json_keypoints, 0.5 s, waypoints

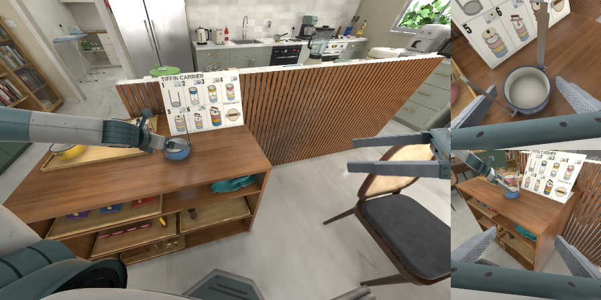R 465 -239 253, 31 78 -54, 88 -46 -16, 128. L 574 363 73, 69 -10 -71, -14 -99 0, 128. Base. Camera 135 19 517, 70 16 -69, 23 -97 0
{"right": {"points": [427.9, -332.6, 317.4, 400.4, -204.9, 264.2, 530.0, -272.5, 241.1]}, "left": {"points": [490.6, 375.6, 158.5, 563.3, 290.1, 73.2, 584.5, 436.6, 72.9]}, "base": [0.0, 0.0, 0.000]}

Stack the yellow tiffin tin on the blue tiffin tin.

{"right": {"points": [428.1, -333.1, 316.5, 400.8, -205.5, 263.2, 530.4, -273.1, 240.2]}, "left": {"points": [434.6, 392.9, 288.2, 508.6, 307.8, 203.5, 528.2, 454.5, 202.6]}, "base": [0.0, -0.2, -0.001]}
